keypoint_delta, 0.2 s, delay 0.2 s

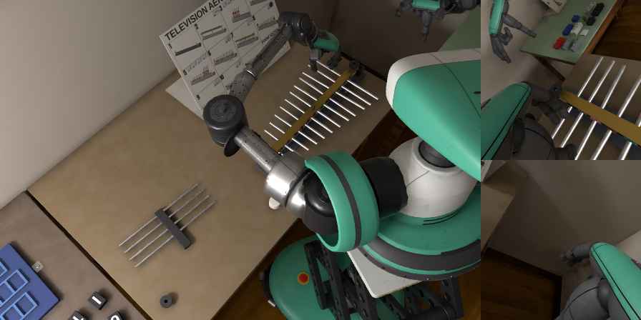R 540 897 983, -5 100 7, -59 -9 81, 96, tips 15 -12 123, 23 106 124, 6 106 125, -10 40 66, -22 39 60. L 246 901 820, 4 100 2, -94 4 -33, 34, tips 14 -22 124, 24 -71 125, 6 -71 125, -10 -40 66, -22 -39 60. Base. Camera 1835, 0 87 48, 100 0 0

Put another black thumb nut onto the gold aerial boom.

R500501500501499500501499500t501500500i499499500m500500500r500500500l500500500 L384501450496499496505499498t500499500i500501500m500500500r500500500l500500499 B500500500
